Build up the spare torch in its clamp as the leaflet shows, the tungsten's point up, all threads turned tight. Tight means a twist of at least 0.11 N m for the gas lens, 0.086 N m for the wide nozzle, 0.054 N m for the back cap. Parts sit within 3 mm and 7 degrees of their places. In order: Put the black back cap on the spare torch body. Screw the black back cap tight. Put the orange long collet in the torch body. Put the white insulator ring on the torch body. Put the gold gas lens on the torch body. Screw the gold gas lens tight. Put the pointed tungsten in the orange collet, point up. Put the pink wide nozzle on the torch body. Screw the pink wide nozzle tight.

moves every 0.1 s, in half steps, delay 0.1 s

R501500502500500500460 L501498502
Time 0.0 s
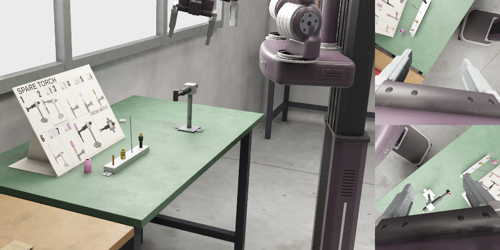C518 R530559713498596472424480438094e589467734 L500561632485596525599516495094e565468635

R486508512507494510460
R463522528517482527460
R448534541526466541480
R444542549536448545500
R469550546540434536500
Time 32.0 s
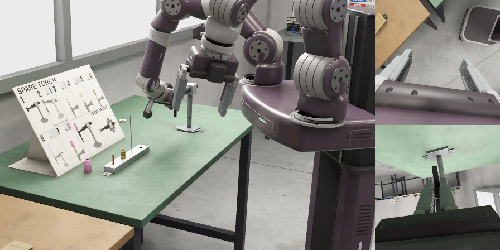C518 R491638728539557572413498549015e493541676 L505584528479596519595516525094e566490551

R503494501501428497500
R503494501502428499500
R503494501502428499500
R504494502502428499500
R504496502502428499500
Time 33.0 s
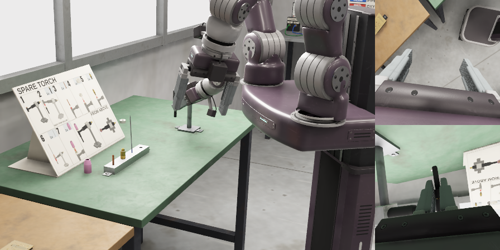C518 R491638728429557541450499413015e530536702 L506583528479596519595516525094e566490550

R503494501503428501500
R503494501504432502500
R503494501504440502500
R503494501503454501500
R503494501503468501500
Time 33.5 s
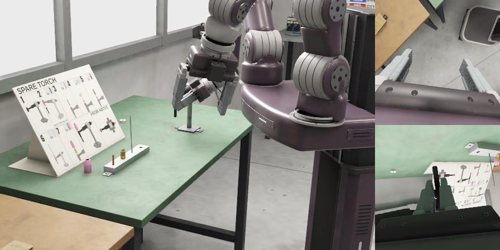C518 R491638728419558488514500401015e543538715 L505583529479596519595516525094e566490550

R503494501501484502500
hold
hold
R503494501501516502511
R503494501501534502500
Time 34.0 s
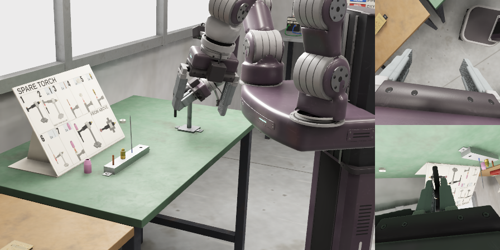C518 R491638728421558481523501403014e543539717 L505583528479596519595516525094e566490550

R502494499499550503500
R499498498499566503500
R498500497500582500500
R499500496499594498500
R503502498499598498500e393500426 Le500502500
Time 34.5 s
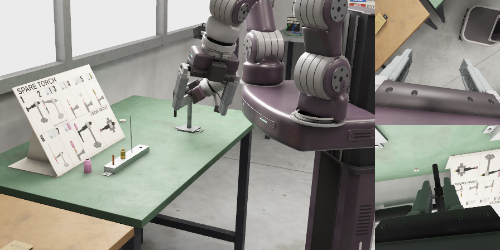C518 R491637728423556531463500407025e539536709 L506583528479596519595516525094e566490551

R504502499502596499500
R503500501503594498500
R502496499502596499500
R503494498503600501500
R501496494501600502500
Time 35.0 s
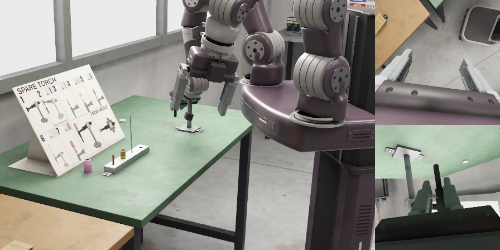C518 R492637729477557579404500472025e509536684 L505583528479596519595516525094e566490551

R498498494500600500500
R497500495498600501500
R498502497499600503500
R499502498498600501500
R499502496498590501500
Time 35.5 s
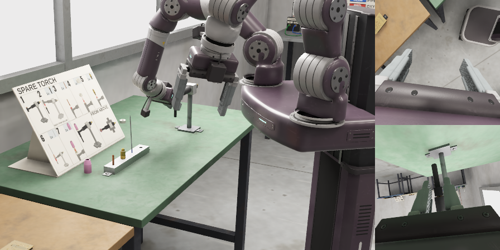C518 R491637728550557565422498562025e492541677 L505583528479596519595516525094e566490551

R501502497498578501500
R502500499498560501500
R501498502500544500500
R503498501502524499500
R503498501500508500500
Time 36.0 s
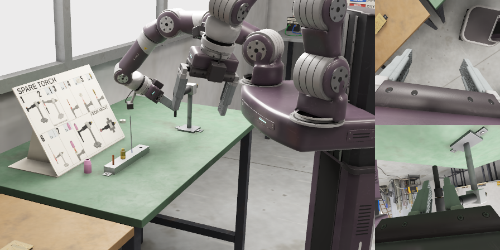C518 R491637728578558524470500596025e489556688 L505583528479596519595516525094e566490551

hold
hold
R502498499502486499485
R502498499502470499500
R502496499501454502500
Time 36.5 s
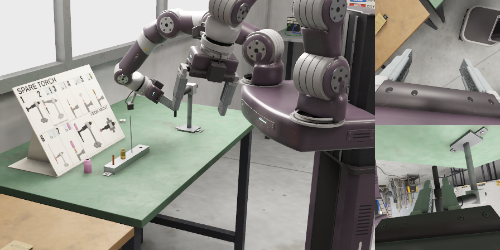C518 R491637728577557529465500594015e489557688 L505583528479596519595516525094e566490551

R502496499501442502500
R502496499500432500500
R502494499501428497500
R502494499502426499500
R503494501502426499500
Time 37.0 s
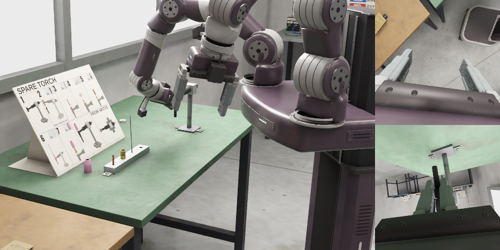C518 R491638728549557565421499561015e491543678 L505584528479596519595516525094e566490551

R503494501501428497500
R503494501501428497500
R503494501501428497500
R504494502502428499500
R504494502502428499500
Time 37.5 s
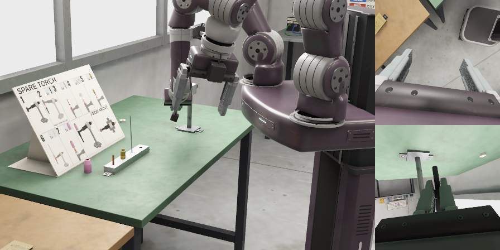C518 R491638728492557582400500491015e502536677 L505583528479596519595516525094e566490551

R504494502502428499500
R503496501500428500500
R501496502500428500500
R501494502501426502500
R500494500503426501500
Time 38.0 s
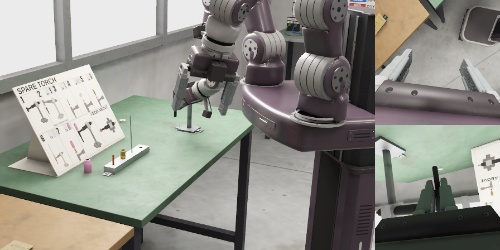C518 R491638728436557551438499422015e524536698 L506583528479596519595516525094e566490551

R500494500503426501500
R500494500504428502500
R501494502504432502500
R503494501503440501500
R503494501503454501500
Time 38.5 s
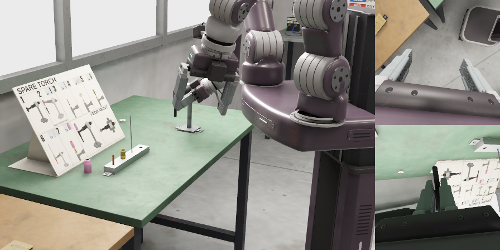C518 R492638728418558496504500400015e543537713 L505583529479596519595516525094e566490550

R503494501503468501500
R502494499501484502500
R502494499501496502500
hold
hold
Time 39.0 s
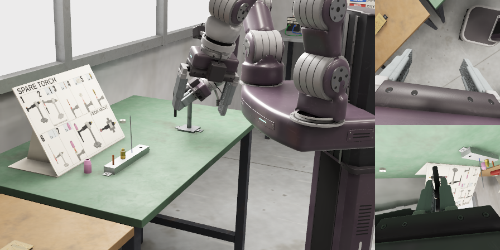C518 R492638728421558480525501403014e543539717 L505583528479596519595516525094e566490550

hold
hold
hold
R503492498
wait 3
R503492498499514503511
R502492499499532503500
R501494497501550502500
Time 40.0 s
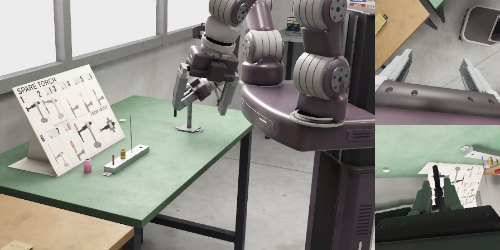C518 R492637728419558487517501401025e543538717 L505583528479596519595516525094e566490550

R499498496501566502500
R498500497498582501500
R499500498498594501500
R503502498499598498500
R506502498501596497500
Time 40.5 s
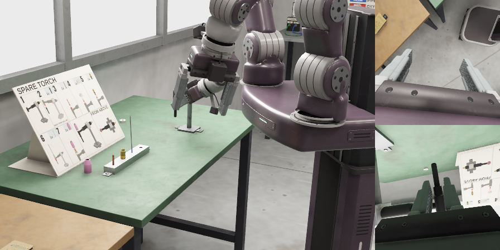C518 R491636728430557544446499416025e534535705 L506583528479596519595516525094e566490551

R504500499503594498500
R503498498502596499500
R502496496502598499500
R501498494501600502500
R497498495501600502500
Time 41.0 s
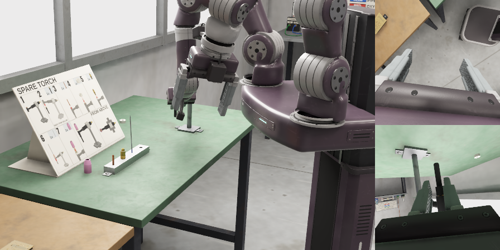C518 R492636729492556582400500490025e505535679 L505584528479596519595516525094e566490551

R497500495498600501500
R498502497498600501500
R499502498498600501500
R501502497498590501500
R501502497498578501500
